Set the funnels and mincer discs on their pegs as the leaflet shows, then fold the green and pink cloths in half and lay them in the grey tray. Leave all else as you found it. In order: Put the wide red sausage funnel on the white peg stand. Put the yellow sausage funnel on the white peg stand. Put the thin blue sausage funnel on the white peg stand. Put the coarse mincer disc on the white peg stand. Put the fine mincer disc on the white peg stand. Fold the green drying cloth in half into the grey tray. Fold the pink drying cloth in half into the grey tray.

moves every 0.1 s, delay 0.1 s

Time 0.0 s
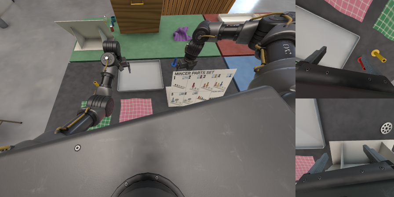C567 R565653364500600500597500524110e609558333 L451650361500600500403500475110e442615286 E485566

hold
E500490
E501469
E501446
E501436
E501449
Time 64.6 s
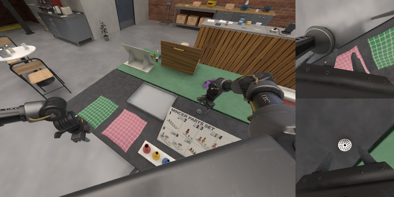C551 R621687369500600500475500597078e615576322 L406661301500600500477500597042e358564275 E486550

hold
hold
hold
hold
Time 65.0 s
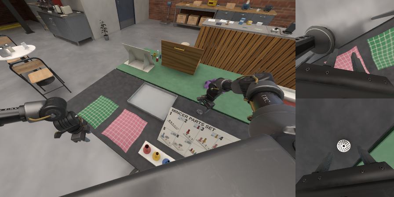C551 R621687368500600500475500597078e616575321 L406661300500600500477500597042e359564273 E486550

hold
hold
R500507500500500500497 B500500500
R500514499
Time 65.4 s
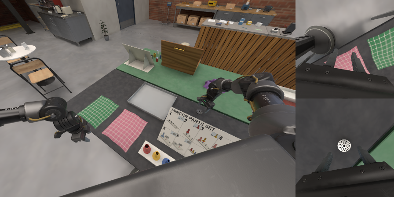C551 R621687368500600500475500597078e616576321 L406661300500600500477500597042e359564274 E486550

R499523498
R499529499
R499528499
R499521499
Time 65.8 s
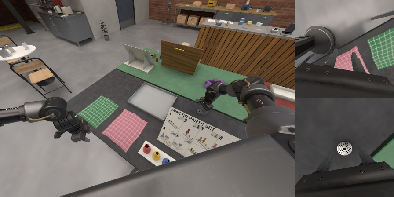C551 R621695368500600500475500597075e611583322 L406661300500600500477500597042e359564274 E486550

R499511500
hold
R500500500
hold
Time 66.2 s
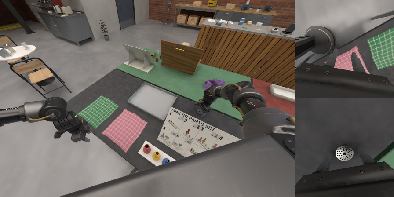C551 R620701368500600500475500597075e608588322 L406661300500600500477500597042e359564274 E486550

hold
R500500500500500500460
R500500500500500500460
R500500500500500500460
R500500500500500500460
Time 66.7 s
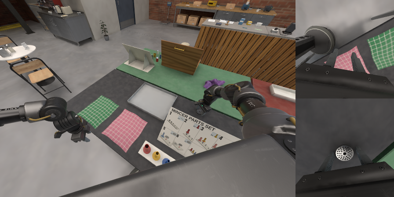C551 R620701368500600500475500597060e608588322 L406661300500600500477500597042e359564274 E486550

R500500500500500500460
R500500500500500500490
R500496500500500500490
R500488500500500500490
R500474500
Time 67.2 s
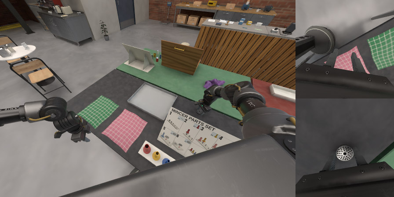C551 R620701367500600500475500597050e608588322 L406661300500600500477500597042e359564274 E486550

R499459499
R497447498
R495442495
R491442492e526456488
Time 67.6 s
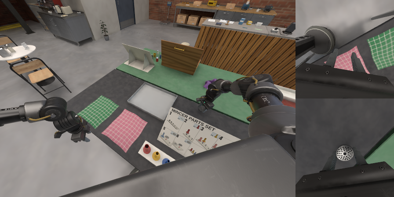C551 R620686367500600501475499597050e617575320 L406661300500600500477500597042e359564274 E486550

R487443490e522460489
R483446487
R479448484
R474451480499502500500
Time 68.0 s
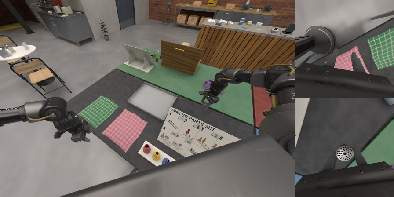C551 R615664364500600501475499597050e627559315 L406661300500600500477500597042e359564274 E486550

R470454477499505500500
R466459474499507500500
R463465472499508500500
R460469470499509500500e501486498
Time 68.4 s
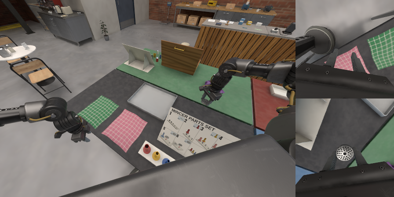C551 R604646356500600501480499598050e633551309 L406662300500600500477500597042e359564274 E486550

R458474468499509500500e498487502
R456478467499509500500e493487507
R454482465499509501500e488484511
R453484464499509501500e482482516
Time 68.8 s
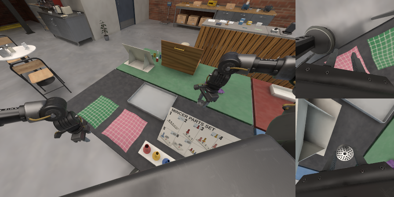C551 R588635344501600501491499600050e632546309 L406661300500600500477500597042e359564274 E486550

R453486464499509500500e478483521
R454488464499508500500e470486525
R454488466499508500500e465481527
R461490471499507501500e463478523
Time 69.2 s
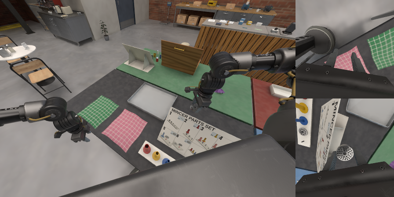C551 R570629330501600501503499600050e624540316 L406661300500600500477500597042e359564274 E486550

R471492478499506500500
R483495486
hold
hold
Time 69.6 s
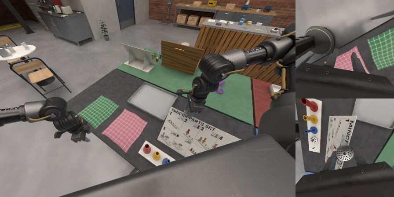C551 R558626321501600500511499599050e613533324 L406661300500600500477500597042e359564274 E486550

hold
hold
hold
B491500496
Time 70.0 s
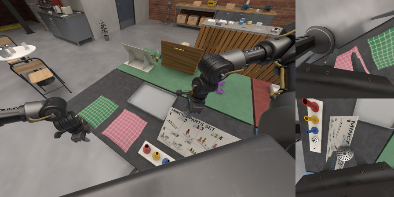C551 R557626321500600500511500599050e612533324 L406661300500600500477500597042e359564274 E486550

B476500490
B460501482
B451501476
L504496493 B448502475
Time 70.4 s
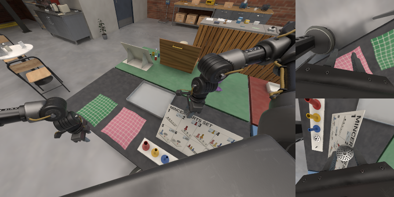C552 R558626320501600499511501599050e613533321 L406662299501600499477501597042e360564271 E486550

B452501478
R499500502500501500500 B462501483
R496501506 L496503504 B478501491
R495502508 B490501498
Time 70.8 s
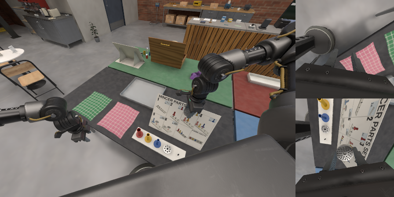C551 R557626322500600501511499599050e611533327 L405661301500600501477499597042e357564277 E486550

B489500508
L500501502 B476500517
B461500523
L501496490 B450499528
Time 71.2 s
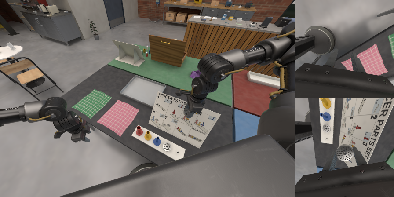C552 R557627320500600499512501599050e613533320 L406662298500600499477501597042e359564270 E486550

R502496488 B442499534
R501497490501499500500 B439498535
L501499498 B438498534
B443499532
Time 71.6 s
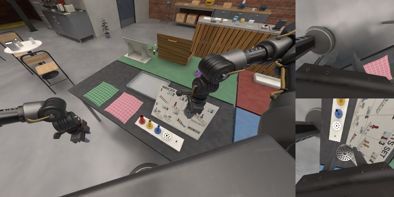C551 R557626321500600500511500599050e613533325 L406661300500600500477500597042e359564275 E486550

B451499526
B461499522
B474500516
L500500500 B487500507
